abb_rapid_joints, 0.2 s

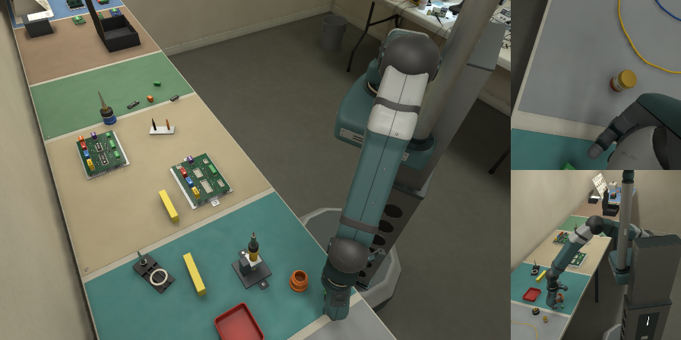R joints -100 59 83 33 -22, -37 537 42, 31 -43 -85, -44 73 -53, 15, tips 16 26 125, 15 68 125, 6 43 75. Torso joints 756. Base. Camera -47 902 849, 35 -57 -75, -85 -53 1
MoveAbsJ [-100.2,58.6,83.1,32.6,-22.2], vmax, fine, tool0;
g_MoveTo 14.7;
Set_thumb [15.6,25.8,124.6];
Set_index [15.3,67.6,125.5];
Set_middle [6.2,43.5,74.6];
Set_torso [756.2];
Set_base [0.0,0.0,0.0];

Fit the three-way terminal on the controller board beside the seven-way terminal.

MoveAbsJ [-100.3,53.4,95.5,14.9,-23.9], vmax, fine, tool0;
g_MoveTo 14.6;
Set_thumb [15.5,25.9,124.3];
Set_index [15.2,68.1,125.4];
Set_middle [6.2,43.5,74.9];
